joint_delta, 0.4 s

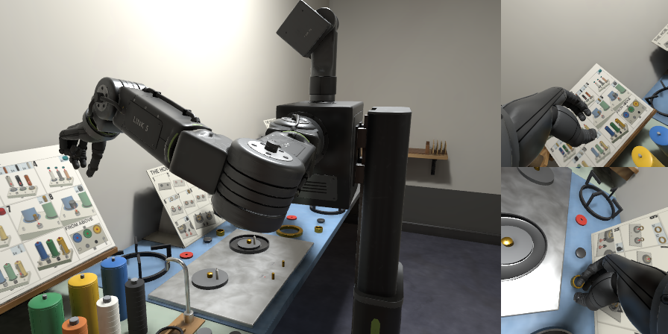R joints 69 66 -93 104 79 -55 -11, 448 -290 81, -22 -27 -94, 60 72 -35, 10, tips 12 28 104, 19 50 105, 5 50 105, -8 34 56, -18 33 50. L joints 98 103 -78 125 91 -51 11, 439 380 400, 34 -9 -94, -90 24 -35, 22, tips 13 -22 104, 20 -56 105, 5 -56 105, -8 -34 55, -18 -33 50. Torso joints 779. Base. Camera -121 932 555, 35 -91 -21, -93 -36 0

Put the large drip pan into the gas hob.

R484541484380611548300499t500500500i500499500m499499500r500500499l499500500 L500500500500499500500499t500500500m500500499r500500500l500500500 B500500500
